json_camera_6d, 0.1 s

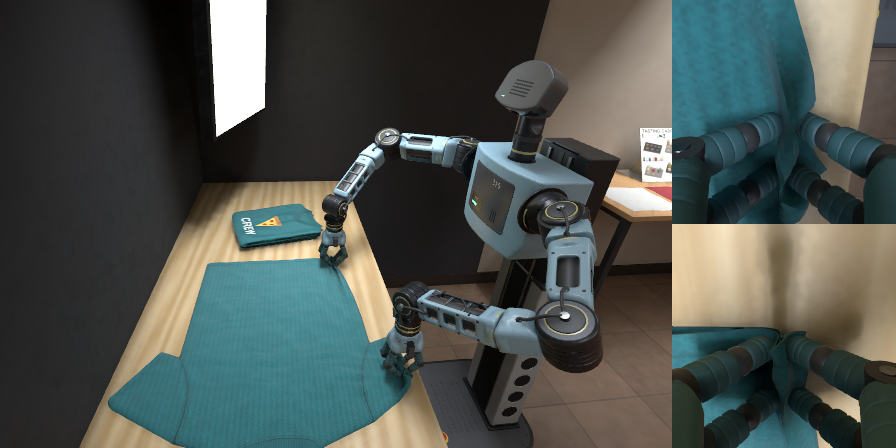R -11 133 1342, -4 87 48, 99 -3 14, 5, tips 19 -12 129, 19 9 128, -19 10 128, -19 -10 128. L 162 362 941, -4 87 48, 99 -2 13, 4, tips 19 12 129, 19 -8 127, -19 -9 128, -19 9 128. Base. Camera 778, 4 -88 -48
{"right": {"position": [-0.011, 0.133, 1.342], "rotation": [-0.134, -0.483, 0.865, 0.990, -0.032, 0.136], "gripper": 0.005, "thumb": [0.019, -0.012, 0.129], "index": [0.019, 0.009, 0.128], "middle": [-0.019, 0.010, 0.128], "ring": [-0.019, -0.010, 0.128]}, "left": {"position": [0.162, 0.362, 0.941], "rotation": [-0.121, -0.485, 0.866, 0.992, -0.023, 0.126], "gripper": 0.004, "thumb": [0.019, 0.012, 0.129], "index": [0.019, -0.008, 0.127], "middle": [-0.019, -0.009, 0.128], "ring": [-0.019, 0.009, 0.128]}, "base": [0.000, 0.000, 0.000]}

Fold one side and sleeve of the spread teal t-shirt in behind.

{"right": {"position": [-0.011, 0.136, 1.344], "rotation": [-0.133, -0.483, 0.866, 0.990, -0.033, 0.134], "gripper": 0.008, "thumb": [0.019, -0.013, 0.130], "index": [0.019, 0.012, 0.130], "middle": [-0.019, 0.012, 0.129], "ring": [-0.019, -0.013, 0.130]}, "left": {"position": [0.162, 0.365, 0.942], "rotation": [-0.121, -0.485, 0.866, 0.992, -0.024, 0.125], "gripper": 0.008, "thumb": [0.019, 0.013, 0.129], "index": [0.019, -0.012, 0.129], "middle": [-0.019, -0.012, 0.130], "ring": [-0.019, 0.012, 0.130]}, "base": [0.000, 0.000, 0.000]}
